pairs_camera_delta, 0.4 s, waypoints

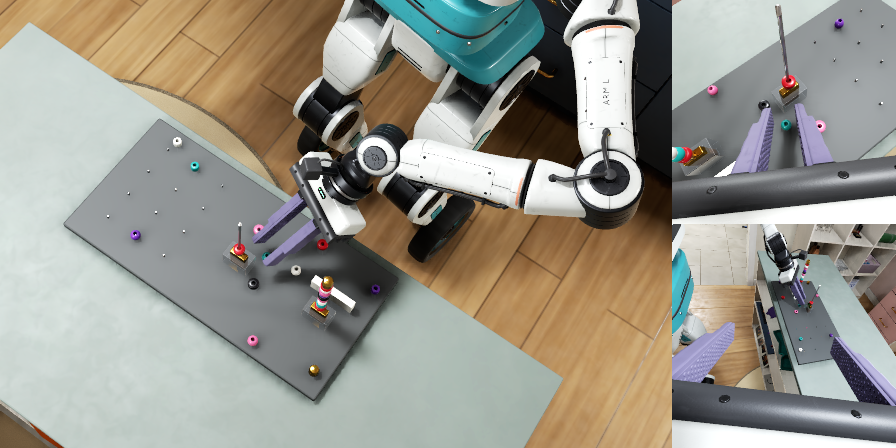R -237 -507 1238, 37 88 29, -79 46 -40, 128. L -104 37 1378, -65 54 54, -44 -84 31, 29. Camera 1344, 11 -39 -91

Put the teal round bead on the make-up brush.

R: position x=+0 y=+0 z=+0 | L: position x=-1 y=+3 z=+4 rotation rx=-0.1 ry=+0.2 rz=-0.1
